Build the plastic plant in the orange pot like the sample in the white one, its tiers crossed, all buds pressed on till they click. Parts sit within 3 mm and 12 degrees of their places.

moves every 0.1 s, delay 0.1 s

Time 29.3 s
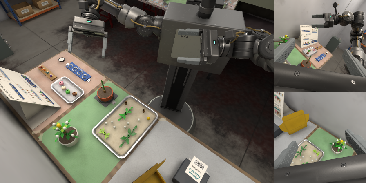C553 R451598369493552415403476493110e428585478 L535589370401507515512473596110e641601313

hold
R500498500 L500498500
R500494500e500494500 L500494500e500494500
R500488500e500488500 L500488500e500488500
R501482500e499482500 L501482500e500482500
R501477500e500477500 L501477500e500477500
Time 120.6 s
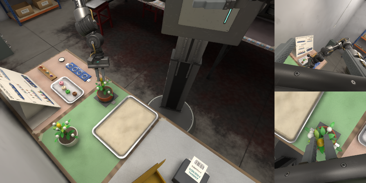C553 R448671400503590457400500495017e422569474 L535541370401507515512473596110e641554313

R500495499
R500494499
hold
hold
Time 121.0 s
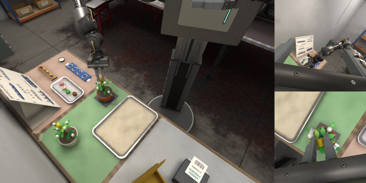C553 R447670399503590457400500495017e423569475 L535541370401507515512473596110e641554313

hold
hold
hold
R501501500
R501504501500500500514
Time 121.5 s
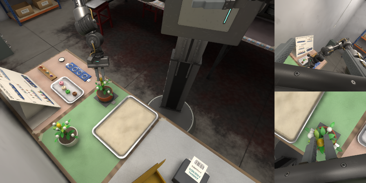C553 R447670399503590457400500495017e423569475 L535541370401507515512473596110e641554313

hold
hold
hold
R500500500
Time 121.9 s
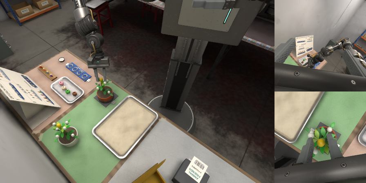C553 R448671399503590457400500495031e422569474 L535541370401507515512473596110e641554313

R500493500
R500484502
R500472511
R499463523
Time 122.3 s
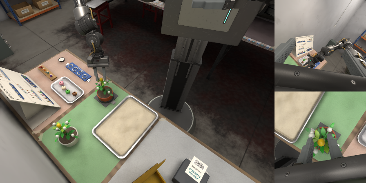C553 R448668399503590457400500495031e423568476 L535541370401507515512473596110e641554313

R498460535e526483555
R497463541e533483559
R497470539
R498476532
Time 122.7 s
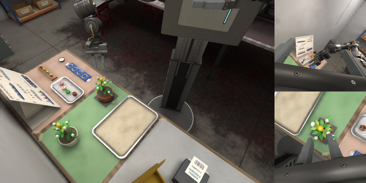C553 R447654411502590457400500495031e433562495 L535541370401507515513473596110e641554313

R499484522
R499490513
R499496506
hold
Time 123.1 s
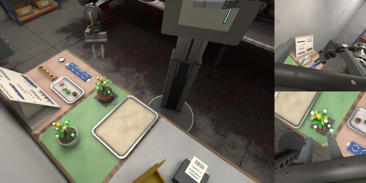C553 R447646421502590457400500495031e442557507 L535541370401507515512473596110e641554313

hold
hold
hold
hold
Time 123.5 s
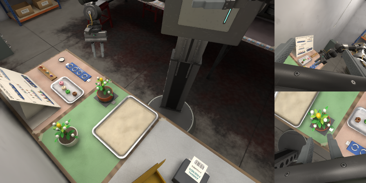C553 R446646422503590457400500495031e443556508 L535541370401507515512473596110e641554313

hold
hold
hold
hold
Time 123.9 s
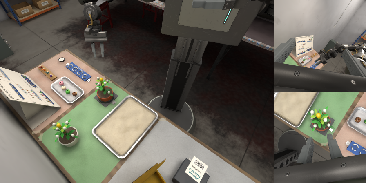C553 R446646422503590457400500495031e443556508 L535541370401507515512473596110e641554313

hold
hold
